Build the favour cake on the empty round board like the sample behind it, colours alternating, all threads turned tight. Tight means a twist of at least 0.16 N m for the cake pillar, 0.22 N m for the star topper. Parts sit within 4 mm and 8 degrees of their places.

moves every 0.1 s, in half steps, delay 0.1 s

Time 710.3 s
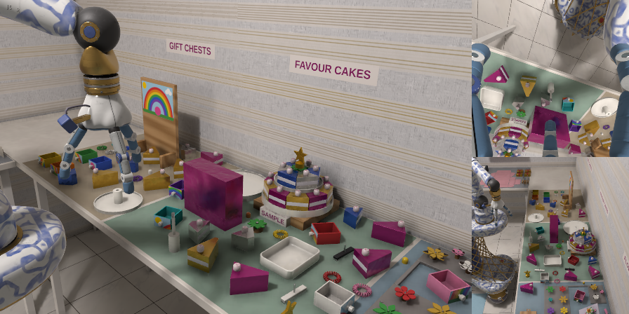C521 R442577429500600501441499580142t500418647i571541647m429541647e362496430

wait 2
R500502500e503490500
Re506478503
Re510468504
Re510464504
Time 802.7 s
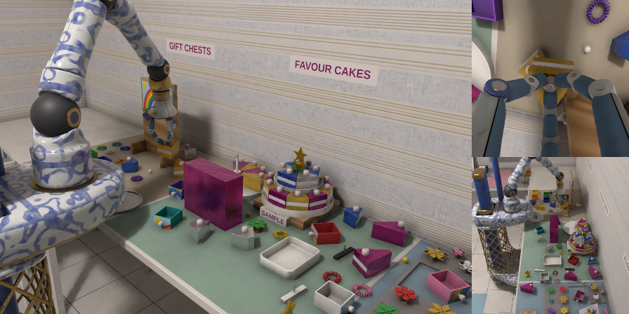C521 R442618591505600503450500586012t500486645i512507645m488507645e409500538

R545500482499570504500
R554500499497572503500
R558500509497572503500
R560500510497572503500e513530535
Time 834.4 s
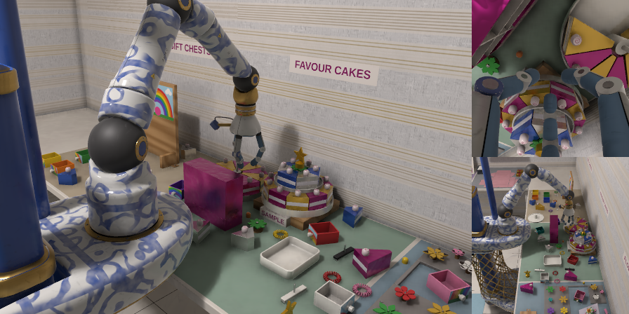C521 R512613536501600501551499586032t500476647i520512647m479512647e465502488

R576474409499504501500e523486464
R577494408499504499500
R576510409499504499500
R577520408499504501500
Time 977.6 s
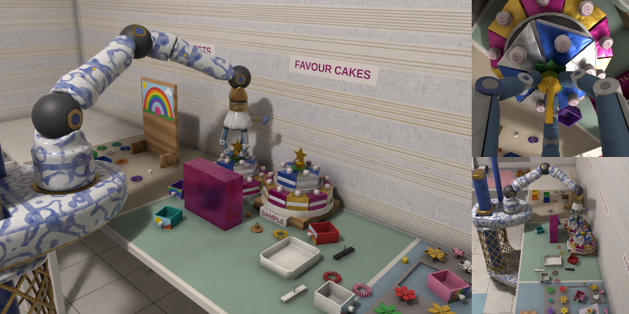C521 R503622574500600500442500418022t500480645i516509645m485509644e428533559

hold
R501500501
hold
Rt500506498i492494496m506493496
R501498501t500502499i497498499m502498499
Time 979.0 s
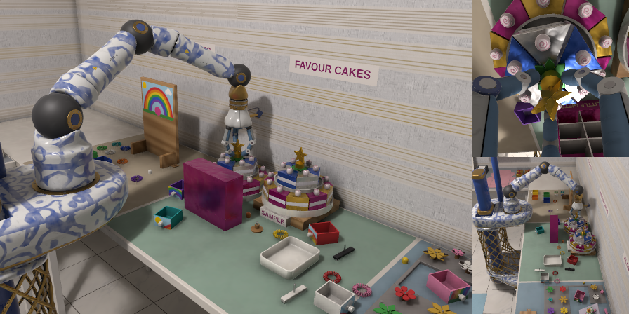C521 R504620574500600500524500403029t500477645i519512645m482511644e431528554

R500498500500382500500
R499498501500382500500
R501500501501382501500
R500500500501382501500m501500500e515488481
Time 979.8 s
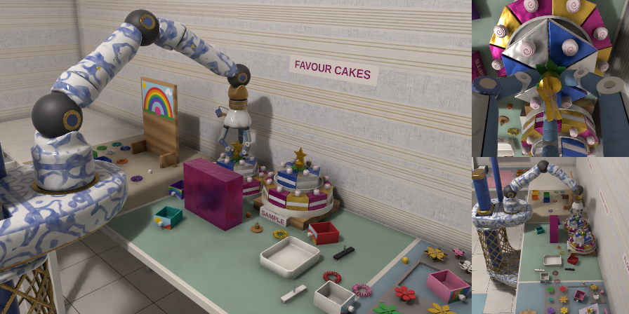C521 R504620574500600500593500536029t500477645i519511645m480511645e437521545

R499500501500382500500
R499498501500384500500m503500499
R500498500500382500500
R500500500500382500500m501500499
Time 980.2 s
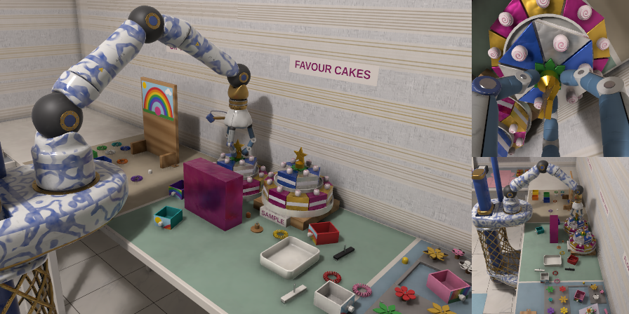C521 R504620574500600500535500594028t500477645i519511645m482512645e441518540

R500500500500384500500m500499500e517498480
R500502500500384500500t500497502i503502502m495501503
R501504501500384500500t500501500i499499500m499499501
R500504500500384500500t500506498i493495497m506495497
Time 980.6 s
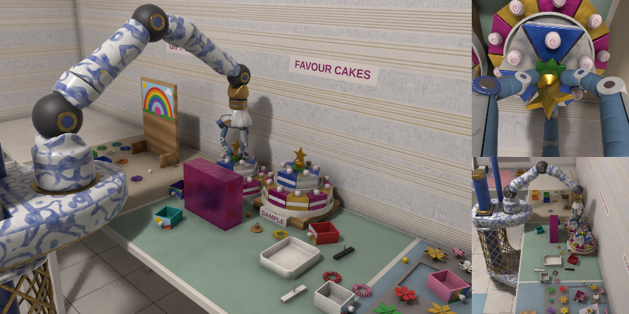C521 R504621574500600500452500588029t500476646i519512645m482511645e444518535

R500504500500382500500t500500501i501500501m498501501
R500502500500388500500t500498501m496502502
R500502500500404500500i505501502
R500500500500426500500t500502500m501500501e508500491
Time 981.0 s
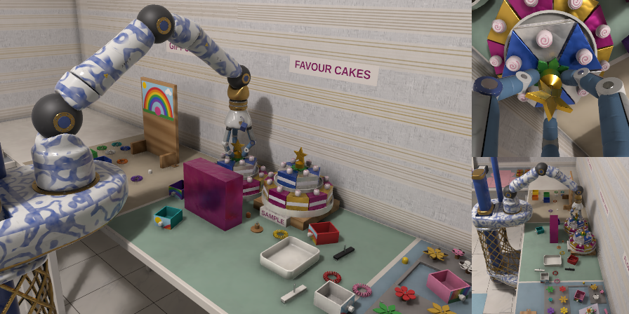C521 R504621574500600500403500524030t500476647i520512646m481511646e449518529

R500500500500460500500t500505500i501500500m504498500
R499500501500486500500
R500500500500498500500i499500500m502499500
Rt500503499i494497498m505497498
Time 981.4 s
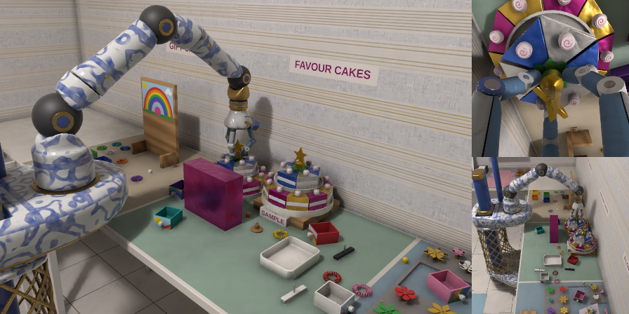C521 R504622574500600500401500490028t500480647i522512647m482510647e450518528

Rt500507496i488494495m510494495
Rt500512494i483491492m515491492
hold
Rt500509496i488493494m511494494
Rt500507497i491494496m508496496
hold
Rm508495496
hold
R500498500500504500500
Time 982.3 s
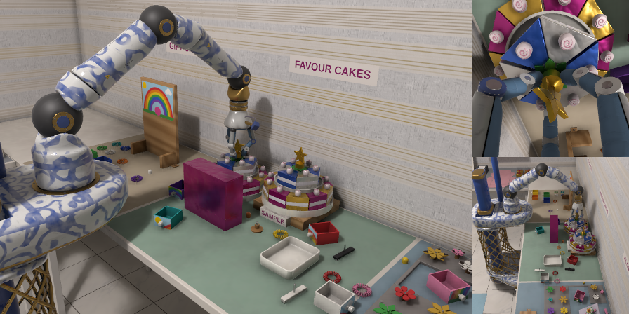C521 R504622574500600500401500490022t500481646i519511646m485508645e450518528

R500498500500526500500
R500498500500554500500
R499498499500582500500
R499498499500604500500
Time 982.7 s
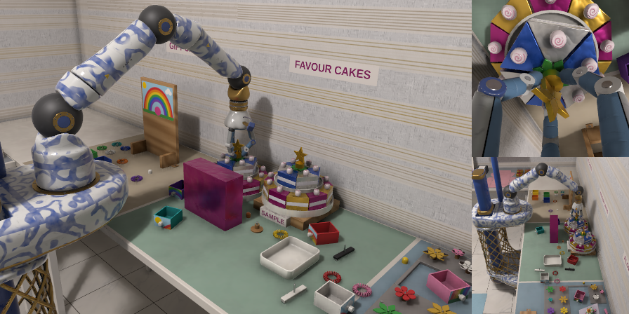C521 R504622574500600500401500516022t500481646i519510646m486509645e449518529

R499500499500616500500i489495495
R499500499500618500500t500510496i487494495m510494495
R497500500500616500500t500511495i486494493m511493493
R497500500499618501500t500512495i486493493m512492493
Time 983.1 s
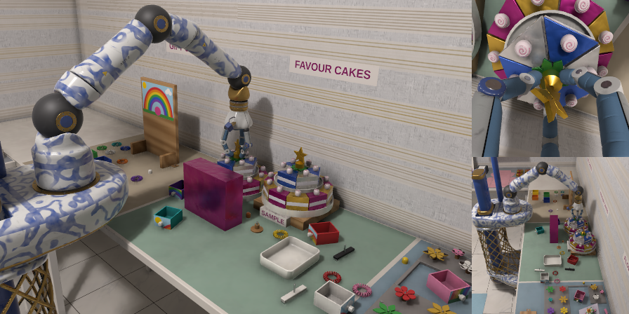C521 R504622574500600500444500583022t500481646i518509646m485508645e446518533

R496500499499618501500e477508530
R494500500500618500500
R496500502500618500500
R496500502500618500500
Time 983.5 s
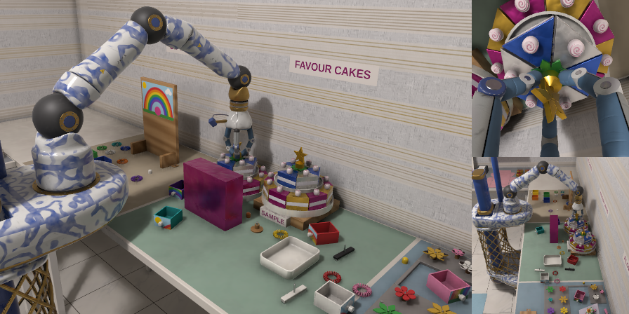C521 R504622574500600500525500597022t500481646i517510645m484507645e442519539

R494500503500618500500
R494500503500616500500
R496500504501618501500
R496500504500618500500i489491494m515493493e481516529
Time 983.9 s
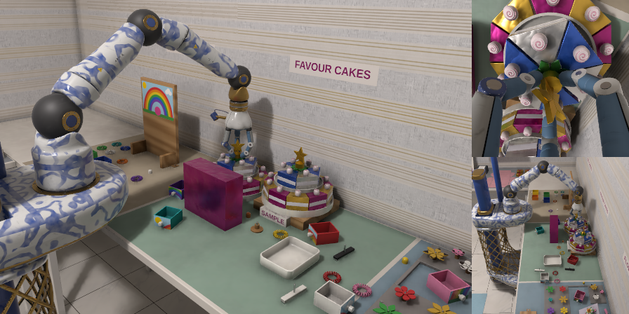C521 R504622573500600500589500545022t500481646i517510645m484507645e438521544

R497500506500616500500
R497500506500618500500
R499500504501618499500
R499500504501618499500
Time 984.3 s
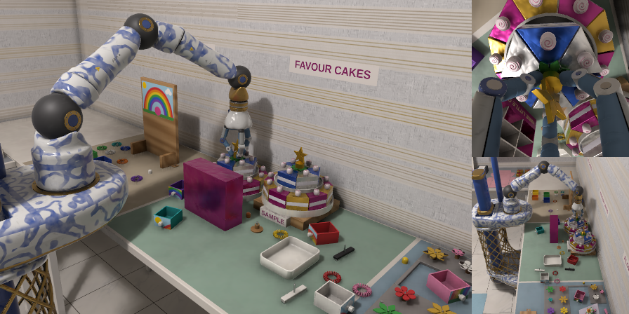C521 R504622573500600500593500462022t500482646i517511645m484508646e435524549

R500500506500616500500e482522527
R502502504500616500500i489489493m514492492
R502502504499616499500
R503502503500616500500
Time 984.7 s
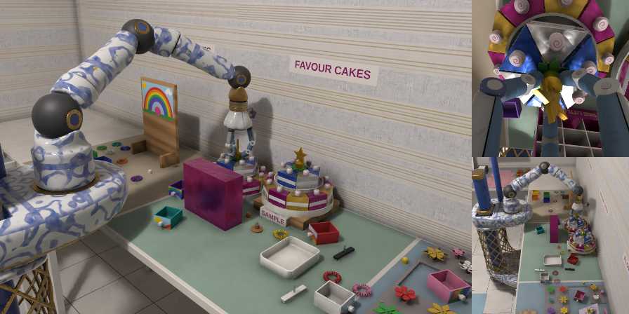C521 R503622574500600500534500406021t500482646i517510646m485509646e431528554

R503500503500618500500
R501502501499616499500
R503502500499596499500e486522517
R503500500500572500500
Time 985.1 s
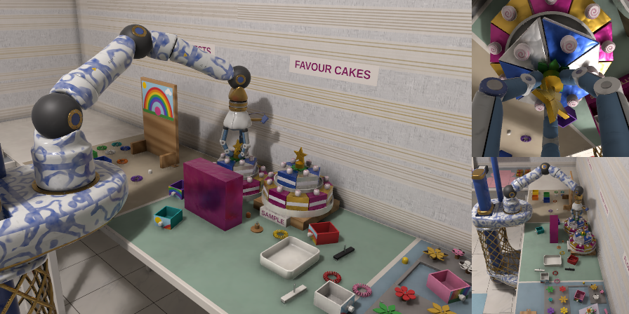C521 R503622574500600500448500415021t500482646i519509646m486509645e428533558

R503500500500542500500i486491493m512491493
hold
hold
hold
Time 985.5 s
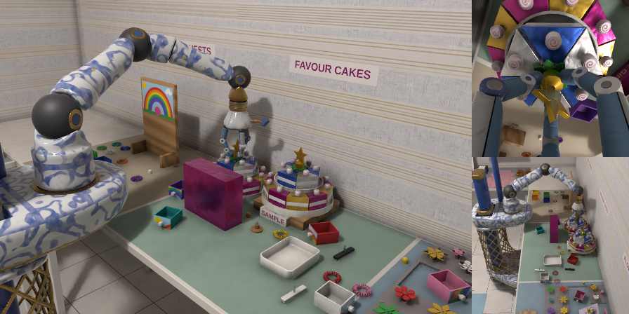C521 R503622574499600500433500426021t500482646i519510646m486509645e428534559

Rt500505498i493495497m506495497
R503498497500496500500t500499500i500499500m501500500
R503496497500474500500i501500500m499500500
R503494497500446500500t500499500i501501500m499501500
R501494499500416500500t500498499i502501499m499501499
